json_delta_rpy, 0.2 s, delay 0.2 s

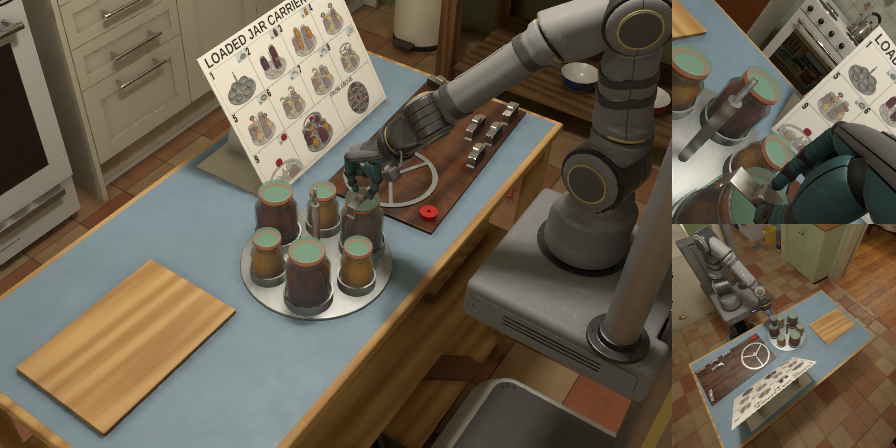R 403 142 940, 0 0 -100, 100 -4 0, 8, tips 13 25 105, 13 54 106, 5 37 54. Base. Camera -148 986 1816, 42 -59 -69, -81 -59 0

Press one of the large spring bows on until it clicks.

{"arm": {"position": {"x": -8.3, "y": 0.0, "z": -0.4}, "grip": 0.17, "middle": {"middle_x": 0.0, "middle_y": 1.7, "middle_z": 2.3}}}
